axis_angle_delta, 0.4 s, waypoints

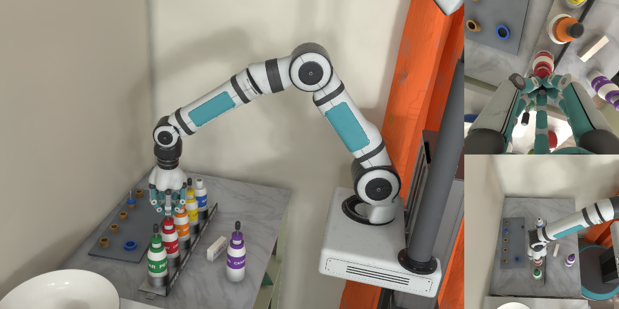R 618 100 201, 4 -1 -100, -87 50 -4, 11, tips 0 -13 146, 14 -3 147, 8 12 147, -8 11 146, -12 -3 148. Base. Camera 139 1166 995, 23 -85 -46, -96 -28 4

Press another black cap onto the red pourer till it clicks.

position: 0.0 0.0 0.4; rotation: 0.07 1.00 -0.07 0.2; gripper: 1.7; thumb: 0.0 -0.4 0.0; index: 0.4 -0.1 0.0; middle: 0.1 0.4 0.0; ring: -0.2 0.4 0.0; little: -0.4 -0.1 0.0
base: 0.0 0.0 0.0
